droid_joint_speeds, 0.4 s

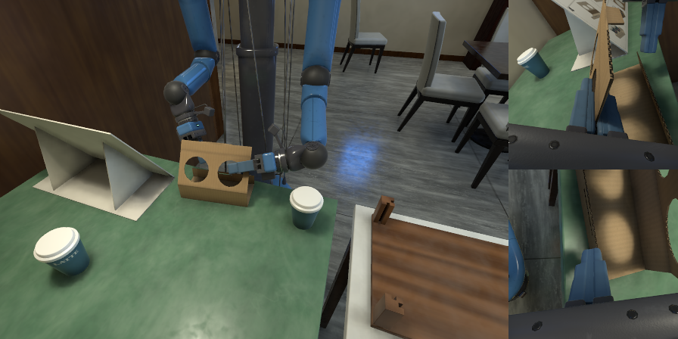R joints 6 -27 120 26 -68 82, 370 -155 62, 46 36 -81, 89 -14 44, 0. L joints -6 7 74 79 -81 43, 467 -42 108, 2 -98 -21, -78 12 -61, 6. Torso joints 738. Base. Camera 997 55 557, -76 -5 -65, -6 100 -2

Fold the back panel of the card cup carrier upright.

[-0.75, -0.14, 0.21, -0.08, 0.07, 0.77, 1.00, 0.01, -0.11, -0.31, 0.41, 0.15, -1.69, 1.00, 0.000, 0.000, 0.000, 0.000]
